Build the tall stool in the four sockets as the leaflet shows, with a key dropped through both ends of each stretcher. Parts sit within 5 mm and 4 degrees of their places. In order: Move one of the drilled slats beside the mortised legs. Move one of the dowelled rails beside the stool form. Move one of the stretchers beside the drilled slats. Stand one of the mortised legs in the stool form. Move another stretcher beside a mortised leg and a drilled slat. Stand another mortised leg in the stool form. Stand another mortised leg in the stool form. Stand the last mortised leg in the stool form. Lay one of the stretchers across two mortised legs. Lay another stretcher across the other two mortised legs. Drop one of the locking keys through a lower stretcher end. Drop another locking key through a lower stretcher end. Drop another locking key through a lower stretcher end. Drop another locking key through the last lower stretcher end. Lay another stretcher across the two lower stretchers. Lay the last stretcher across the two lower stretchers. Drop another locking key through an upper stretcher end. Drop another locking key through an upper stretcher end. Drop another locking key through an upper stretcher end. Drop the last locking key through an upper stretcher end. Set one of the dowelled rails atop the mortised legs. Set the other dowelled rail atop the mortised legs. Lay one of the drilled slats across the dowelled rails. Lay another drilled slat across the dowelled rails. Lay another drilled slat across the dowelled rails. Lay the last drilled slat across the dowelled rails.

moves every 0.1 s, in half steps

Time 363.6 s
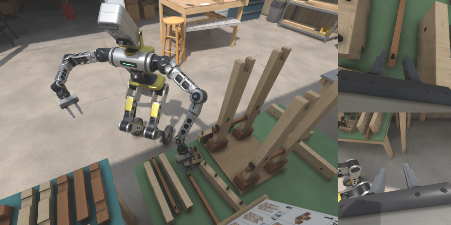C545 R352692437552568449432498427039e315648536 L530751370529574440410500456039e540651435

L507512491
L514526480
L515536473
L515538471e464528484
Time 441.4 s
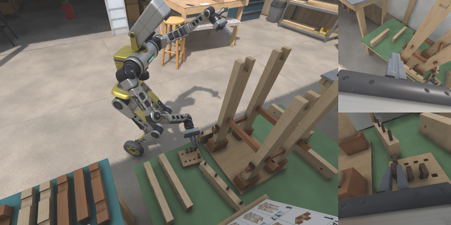C545 R545744413528537411405501470011e473689432 L604609547567553447440496420000e526626615

R499472498
R500494500
hold
hold
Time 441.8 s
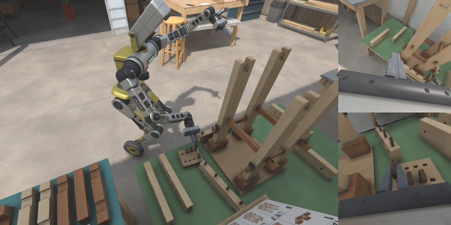C545 R545740413528537411404501470011e473688430 L604609547567553447440496420000e526626615

R492496518503492501500
R482490539508484504500
R482482566512478504500
R493474588516474503500
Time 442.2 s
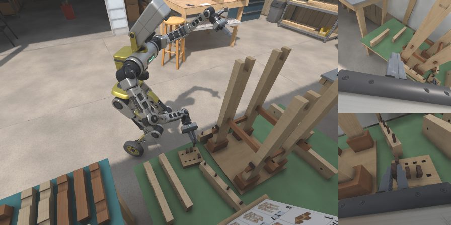C545 R542738421536542417408501461011e469689426 L604609547567553447440496420000e526626615

R509466599518472502500
R526462597517474500500
R541456591515476501500
R551450584514476503500
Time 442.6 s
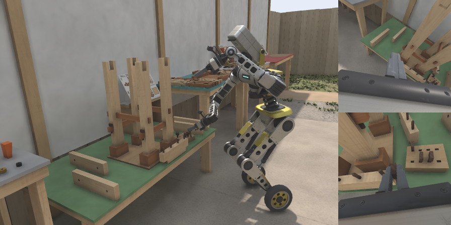C516 R529673724422551536545506589011e588631772 L533552602416553512512496599000e634568582

R479442411496474487500
R462440425504474487500
R452444451513474486500
R447450477518476487500
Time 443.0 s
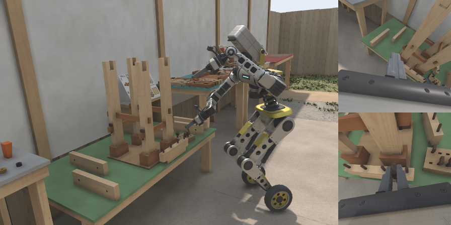C516 R523660706422559521526500597011e580625765 L533552602416553512512496599000e634568582

R454462496518480489500
R467474504515486492500
R483488505509492497500
hold
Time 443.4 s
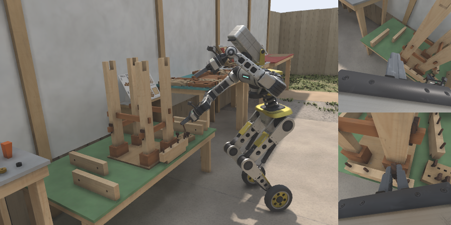C516 R515654706423561519514488598011e576620765 L533552602416553512512496599000e634568582

hold
hold
B502500503
B508500512
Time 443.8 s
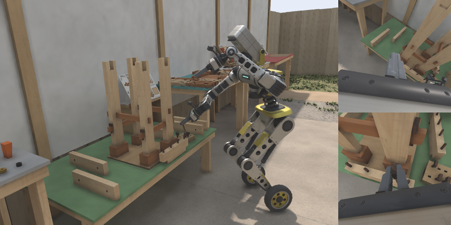C516 R515654705423561518514488598011e575620765 L534552601416553511511497599000e634568582

B517500525
L498502498 B526501538
R498500498 L501502496 B534502549
R501500496 B541502559
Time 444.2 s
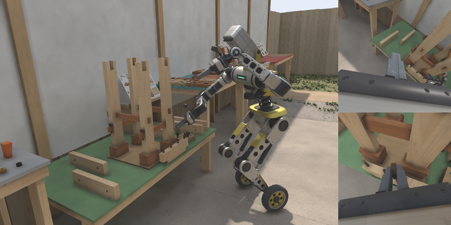C516 R505654684421561508501488599011e560620753 L537552583415553501499497600000e638568578

B546502567
B550503572
B552504575
R500500498 L500500498 B552504576
